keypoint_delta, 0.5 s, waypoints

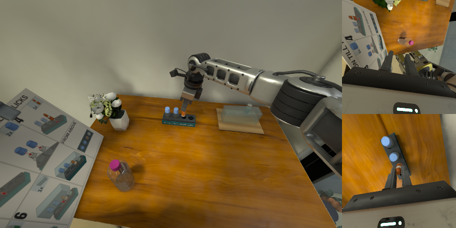R 60 408 456, -16 98 6, 32 -1 95, 14. L -327 192 196, 46 89 8, 84 -40 -38, 31. Base. Camera 507, 0 70 71, 100 0 0

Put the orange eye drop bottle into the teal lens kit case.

R500500500505500513496500487 L391497431521482535492505505
